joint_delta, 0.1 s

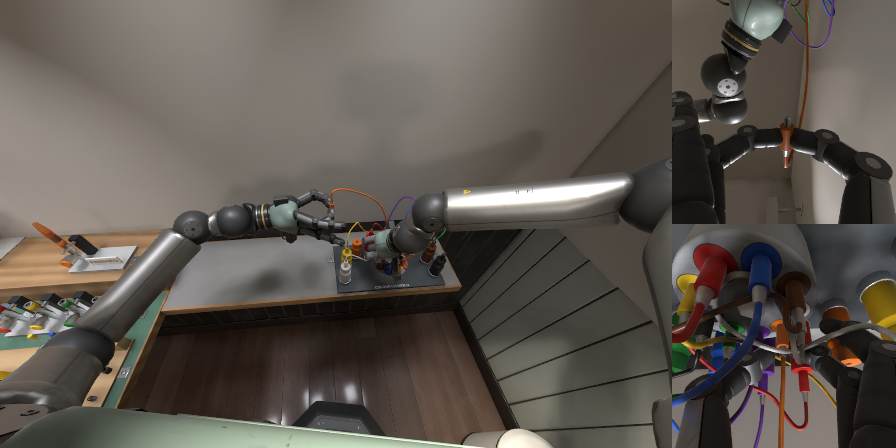R joints 99 31 -119 111 -49 -30 60, 589 -97 942, 52 13 -85, -24 97 0, 13, tips 0 -17 141, 23 41 147, 0 13 144, -23 40 147. L joints 23 43 -22 112 -41 23 -40, 538 46 1146, 24 -97 4, 97 24 4, 4, tips 0 14 128, 23 -88 141, 0 -8 129, -23 -78 145. Torso joints 785. Base. Camera 135 8 1513, 69 6 -72, 8 -100 0

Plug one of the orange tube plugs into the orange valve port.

R499500500499501500498522t500484503m500509501r500500500 L501499499499500500500496t500485491i500498499m500526476r500499500 B500500500
